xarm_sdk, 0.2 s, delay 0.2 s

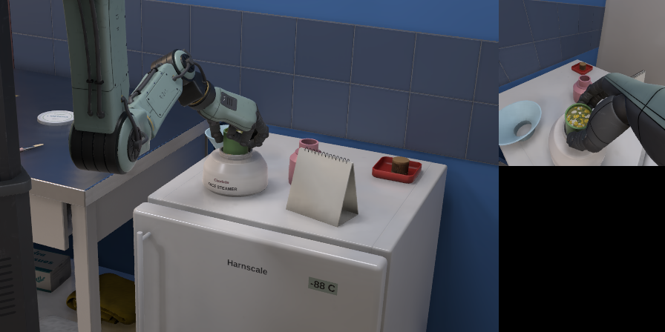R 494 326 117, 26 46 -85, 87 -50 0, 51, tips 21 20 149, 31 90 150, 8 90 150, -13 51 67. Base. Camera -297 -1174 731, 45 81 -37, 88 -47 3
arm.set_servo_cartesian([494.0, 326.5, 116.8, 179.9, -31.8, 60.4])
arm.set_gripper_position(378)
arm.move_thumb(21.2, 19.8, 149.1)
arm.move_index(31.1, 90.3, 150.2)
arm.move_middle(8.5, 90.0, 149.9)
arm.move_ring(-13.4, 51.5, 67.3)
base.move(0.0, 0.0, 0.0)

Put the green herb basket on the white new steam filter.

arm.set_servo_cartesian([493.9, 326.4, 125.4, 180.0, -31.6, 60.3])
arm.set_gripper_position(424)
arm.move_thumb(21.1, 16.1, 149.0)
arm.move_index(31.1, 94.1, 150.2)
arm.move_middle(8.3, 93.9, 149.8)
arm.move_ring(-13.4, 50.6, 67.9)
